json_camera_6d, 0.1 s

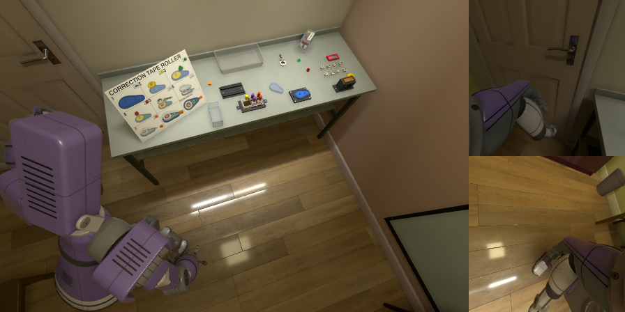R -259 617 1363, 6 -15 99, -49 86 16, 96, tips 15 -12 123, 21 106 124, 4 106 125, -13 107 122. L -878 -208 1089, 28 -11 95, 82 55 -18, 17, tips 15 -25 125, 15 -69 125, 6 -44 74, -10 -40 66. Base. Camera 1917, 5 -37 -93
{"right": {"position": [-0.259, 0.617, 1.363], "rotation": [0.870, 0.492, 0.025, -0.489, 0.858, 0.157], "gripper": 0.096, "thumb": [0.015, -0.012, 0.123], "index": [0.021, 0.106, 0.124], "middle": [0.004, 0.106, 0.125], "ring": [-0.013, 0.107, 0.122]}, "left": {"position": [-0.878, -0.208, 1.089], "rotation": [0.504, -0.830, -0.241, 0.818, 0.548, -0.176], "gripper": 0.017, "thumb": [0.015, -0.025, 0.125], "index": [0.015, -0.069, 0.125], "middle": [0.006, -0.044, 0.074], "ring": [-0.010, -0.040, 0.066]}, "base": [0.000, 0.000, 0.000]}

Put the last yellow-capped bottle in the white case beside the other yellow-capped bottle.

{"right": {"position": [-0.258, 0.617, 1.364], "rotation": [0.870, 0.492, 0.026, -0.489, 0.858, 0.157], "gripper": 0.096, "thumb": [0.015, -0.012, 0.123], "index": [0.021, 0.106, 0.124], "middle": [0.004, 0.106, 0.125], "ring": [-0.013, 0.107, 0.122]}, "left": {"position": [-0.878, -0.208, 1.089], "rotation": [0.504, -0.829, -0.241, 0.818, 0.548, -0.175], "gripper": 0.017, "thumb": [0.015, -0.025, 0.125], "index": [0.015, -0.069, 0.125], "middle": [0.006, -0.044, 0.074], "ring": [-0.010, -0.040, 0.066]}, "base": [-0.002, 0.006, -0.006]}
